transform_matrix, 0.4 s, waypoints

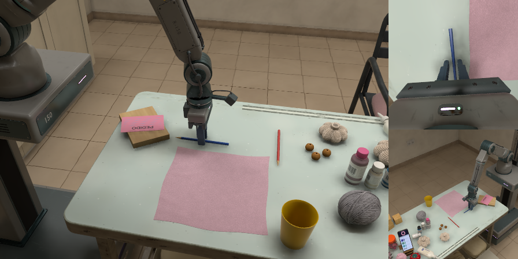R 553 66 14, 7 1 -100, -1 -100 -1, 20. Camera 692 -731 673, -16 77 -61, 98 20 0
matrix: 0.998 -0.008 0.066 0.553 -0.008 -1.000 0.008 0.066 0.066 -0.008 -0.998 0.014; gripper: 0.020

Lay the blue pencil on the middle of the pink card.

matrix: 0.998 -0.008 0.067 0.551 -0.008 -1.000 0.008 0.066 0.066 -0.009 -0.998 0.027; gripper: 0.000
